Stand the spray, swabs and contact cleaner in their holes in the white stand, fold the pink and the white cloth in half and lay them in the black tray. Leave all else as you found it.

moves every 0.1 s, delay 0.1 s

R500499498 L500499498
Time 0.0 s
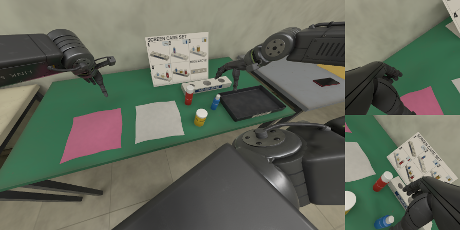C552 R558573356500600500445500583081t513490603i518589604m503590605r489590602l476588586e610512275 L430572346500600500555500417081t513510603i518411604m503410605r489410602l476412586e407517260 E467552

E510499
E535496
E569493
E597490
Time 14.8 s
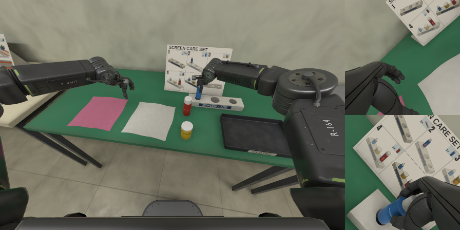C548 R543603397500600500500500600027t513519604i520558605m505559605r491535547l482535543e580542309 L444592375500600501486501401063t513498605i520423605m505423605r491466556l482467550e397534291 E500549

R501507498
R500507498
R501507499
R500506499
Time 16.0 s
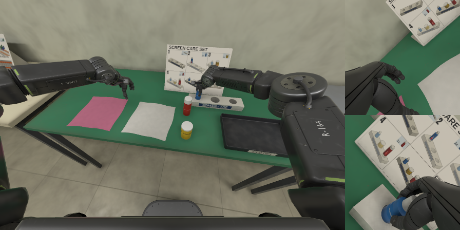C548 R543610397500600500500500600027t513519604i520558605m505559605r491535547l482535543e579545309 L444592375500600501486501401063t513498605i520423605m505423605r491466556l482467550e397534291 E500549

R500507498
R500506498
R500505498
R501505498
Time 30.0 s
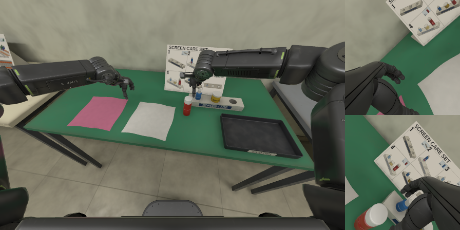C548 R526587373500600500501500600074t512496605i520582605m505583606r491534555l482532549e585526304 L444592375500600501486501401063t513498605i520423605m505423605r491466556l482467550e397534291 E500549

R496513497
R500507498
hold
hold
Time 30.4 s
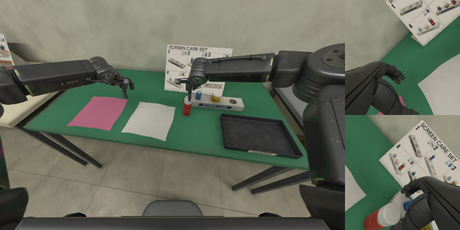C548 R523592372500600500500500600074t512496605i520582605m505583606r491533556l482533550e583528305 L444592375500600501486501401063t513498605i520423605m505423605r491466556l482467550e397534291 E500549

hold
R501505500t500503500i500497500m500498500e498501501
R501512500t500505500i500495500m500496500e497503502
R501521500500500501500i500495500
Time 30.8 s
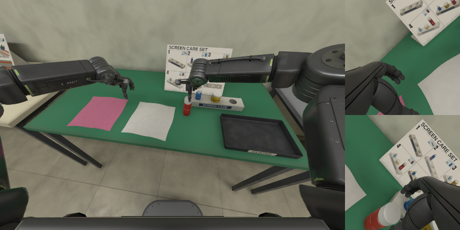C548 R523593372500600500500500600071t512498605i520580605m505582606r491533556l482533550e583528305 L444592375500600501486501401063t513498605i520423605m505423605r491466556l482467550e397534291 E500549

R501525500t500504500i500495500m500496500
R501524499t500504500i500495500m500496500
R501520499t500504500i500495500m500495500
Rt500504500i500495500m500495500
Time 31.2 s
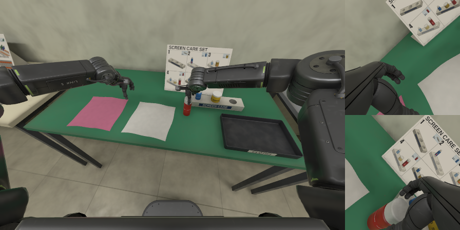C548 R523601372499600500500500600060t512503605i520574605m505577606r491533556l482533550e582532306 L444592375500600501486501401063t513498605i520423605m505423605r491466556l482467550e397534291 E500549

Rt500504500i500495500m500495500
R500501499t500504500i500495500m500495500
Rt500504500i500495500m500495500
Rt500504500i500495500m500495500
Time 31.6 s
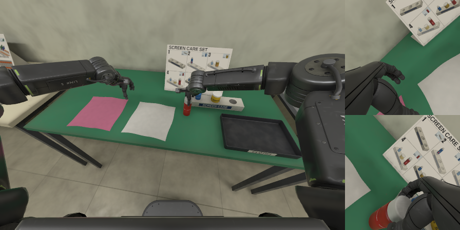C548 R523603372499600500500500600049t512508605i520567605m505570606r491533556l482533550e582533307 L444592375500600501486501401063t513498605i520423605m505423605r491466556l482467550e397534291 E500549

Rt500504500i500495500m500494500
Rt500504500i500495500m500494500
Rt500504500i500495500m500494500
Rt500501500i500499500m500494500
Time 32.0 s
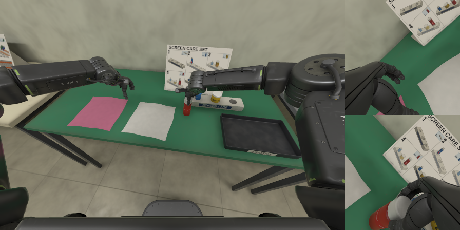C548 R523604372499600500500500600039t512512605i520562605m505564606r491533556l482533550e582534307 L444592375500600501486501401063t513498605i520423605m505423605r491466556l482467550e397534291 E500549

Rt500503500i500499500m500498499
Rt501510499i500496499m500496498r500500498l501500499
Rt501518497i499492498m500494497l501500498
Rt501520496i499491498m500492497r500500497
Rt501520496i499490498m500490497l501500498
R501495498r500500498l500500498
R501486498r500500498l500500498
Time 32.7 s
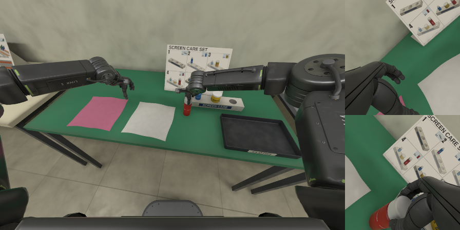C548 R523604372499600500500500600035t512513604i520561605m505562605r492533553l483533548e582534307 L444592375500600501486501401063t513498605i520423605m505423605r491466556l482467550e397534291 E500549

R506476499t502519496r500500498l500500498
R515467500
R529467500r500500498l500501498e519484487
R543473501
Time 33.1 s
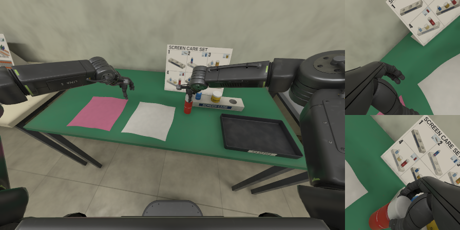C548 R524598372499600500500500600035t512513604i520560605m505562605r492533551l482533546e584531305 L444592375500600501486501401063t513498605i520423605m505423605r491466556l482467550e397534291 E500549

R555482502
R563487502r500501498l500501498
R568489503e537502475
R569490503500500499500
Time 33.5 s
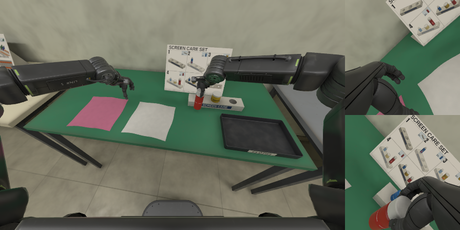C548 R540590373499600500500500600035t513513604i520561605m505562605r492533549l482534544e595528299 L444592375500600501486501401063t513498605i520423605m505423605r491466556l482467550e397534291 E500549

R569490503
R569490502m500491498r500501499
R569490503e525507477
R569490504e521506479
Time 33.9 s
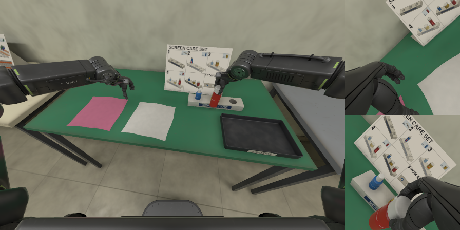C548 R563587375500600500500500600035t513513604i520561605m505562605r492534548l482535543e607530290 L444592375500600501486501401063t513498605i520423605m505423605r491466556l482467550e397534291 E500549

R566490510e513506487
R559489520r499501500e502507500
R550494528e492509512
R538503531e485511520
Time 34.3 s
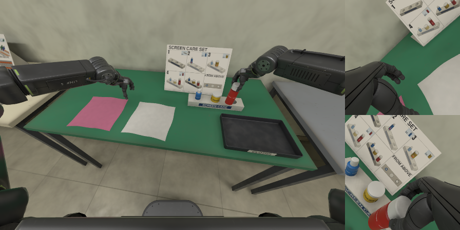C548 R585584378499600500500500600035t513514604i520561605m505562606r492535547l482535543e612532284 L444592375500600501486501401063t513498605i520423605m505423605r491466556l482467550e396534291 E500549

R526513527
R514519517
R506518508
hold
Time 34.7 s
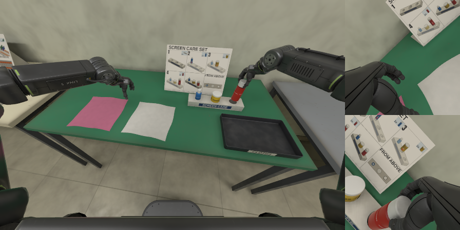C548 R597587387499600499500501600035t513514604i520561605m505562606r491536547l482535543e608536290 L444593375500600501486501401063t513498605i520423605m505423605r491466556l482467550e396534291 E500549

hold
R499500499
hold
hold
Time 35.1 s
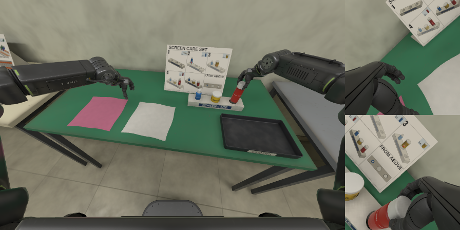C548 R597590388500600500500500600035t513514604i520561605m505562606r491536547l482535543e607537291 L444592375500600501486501401063t513498605i520423605m505423605r491466556l482467550e396534291 E500549

R499499498501500500500
hold
R499499499
R499501500
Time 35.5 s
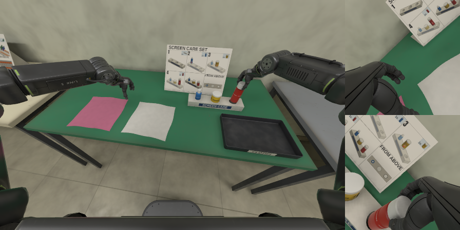C548 R597590388500600500500500600035t513514604i520561605m505562606r491536547l482535543e608538291 L444592375500600501486501401063t513498605i520423605m505423605r491466556l482467550e396534291 E500549

R498504501
R498505500
R499506500
R499506499
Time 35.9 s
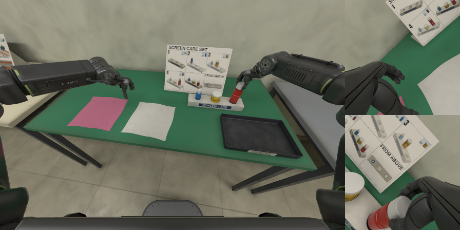C548 R597592389500600501500499600035t513514604i520561605m505562606r491536547l482535543e607538291 L444592375500600501486501401063t513498605i520423605m505423605r491466556l482467550e396534291 E500549

R500506498
R499506498
R500506498
R499506499
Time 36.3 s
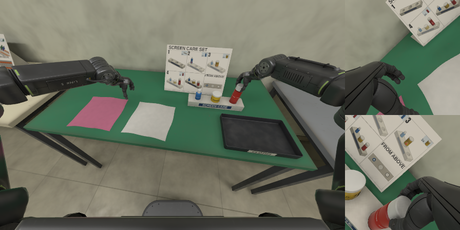C548 R597595389500600500500500600035t513514604i520561605m505562606r491536547l482535543e607539291 L444592375500600501486501401063t513498605i520423605m505423605r491466556l482467550e396534291 E500549

R500506499
R499506499
R499506498
R499506498
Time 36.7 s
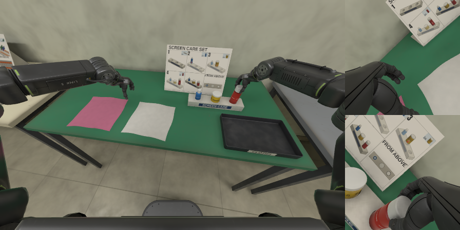C548 R597597389500600501500499600035t513514604i520561605m505562606r491536547l482535543e607540292 L444592375500600501486501401063t513498605i520423605m505423605r491466556l482467550e396534291 E500549

R500506498
R500506499
R500506499
R499506499
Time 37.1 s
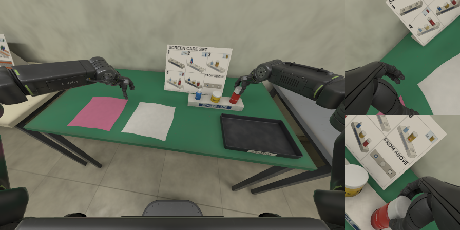C548 R597600389500600501500499600035t513514604i520561605m505562606r491536547l482535543e607542292 L444592375500600501486501401063t513498605i520423605m505423605r491466556l482467550e396534291 E500549

R499506499
R499506498
R499506498
R499505498
